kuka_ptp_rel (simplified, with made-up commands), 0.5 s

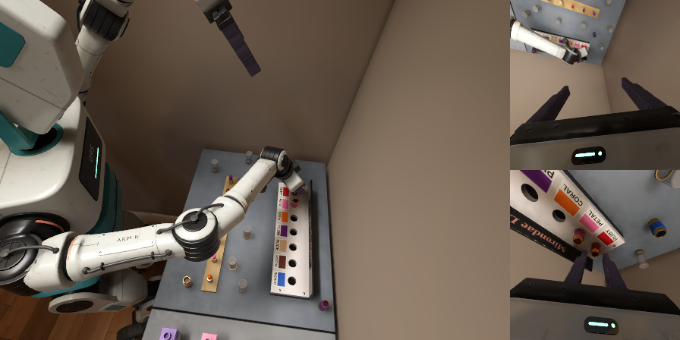R joints 91 7 -102 51 -98 56 -146, 713 -39 73, 48 13 -87, -26 97 0, 38. L joints 139 -3 -85 35 98 -108 40, 533 39 549, 50 0 -87, 0 100 0, 128. Torso joints 316. Base. Camera 383 -514 858, 21 58 -79, 96 -28 5

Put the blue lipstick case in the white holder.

R: PTP_REL {A1 6.25, A2 -3.83, A3 0.34, A4 3.80, A5 0.51, A6 9.51, A7 12.97}
L: PTP_REL {A1 -0.02, A2 -0.10, A3 -0.02, A4 -0.21, A5 -0.02, A6 0.00, A7 -0.12}
